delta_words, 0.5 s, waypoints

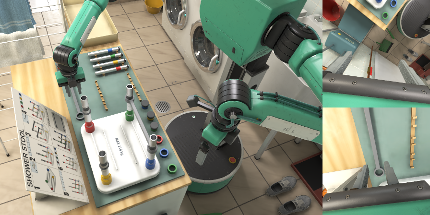R -305 958 822, 0 100 -1, 92 0 39, 36. L 202 674 406, 0 100 1, 65 -1 76, 110. Base. Camera 1906, 7 78 62, 100 -8 0

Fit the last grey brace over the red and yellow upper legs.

R left 4 down 67 away 3 tipaway 1 L right 1 B500500500
